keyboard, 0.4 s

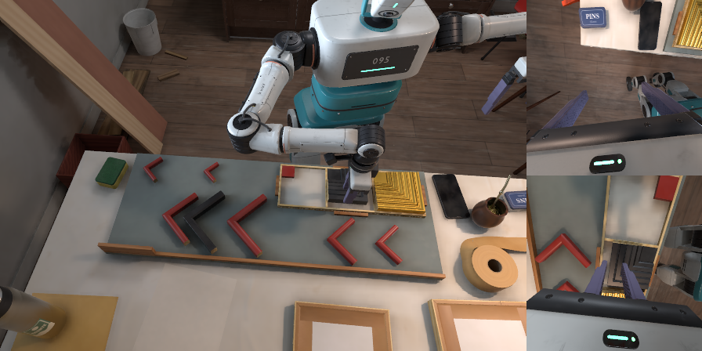R 242 903 497, 0 100 3, 9 -3 100, 34. L 706 764 705, 0 100 0, -99 0 -17, 128. Base. Camera 975, -1 85 53, 100 1 0

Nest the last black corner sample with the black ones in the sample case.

R> a68 r16 s6 e21
